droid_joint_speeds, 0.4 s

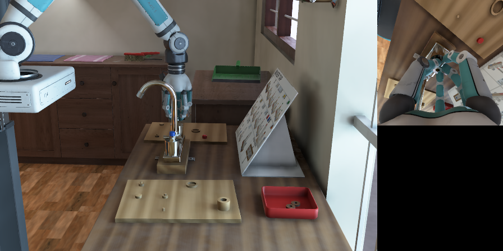R joints -26 33 109 0 37 43, 514 222 929, 0 0 -100, 96 -29 0, 14, tips 0 -11 146, 22 -7 146, 6 9 146, -14 19 146, -23 -7 146. Torso joints 736. Base. Camera 678 -1242 1352, -8 95 -30, 100 8 0

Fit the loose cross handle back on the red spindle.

[0.00, 0.05, -0.01, 0.00, -0.05, 0.00, 1.00, 0.000, 0.000, 0.000, -0.002, -0.003, -0.002, 0.000, 0.000, 0.000, 0.000, 0.000, 0.000, 0.002, -0.003, 0.001, 0.000, 0.000, 0.000, 0.000]
